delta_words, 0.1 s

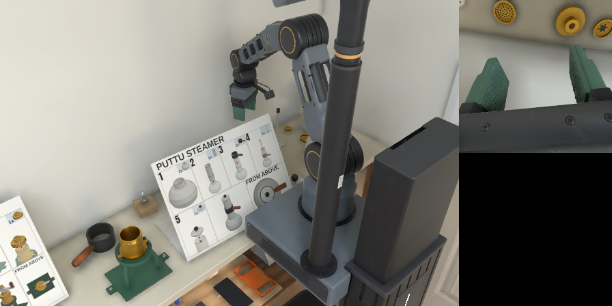R 32 819 1328, 0 100 -2, -48 -2 -88, 68. Base. Camera 1040, -1 60 80, 100 2 0

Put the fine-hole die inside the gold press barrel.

R right 23 down 40 away 36 tipaway 1 cw 7 B500500500
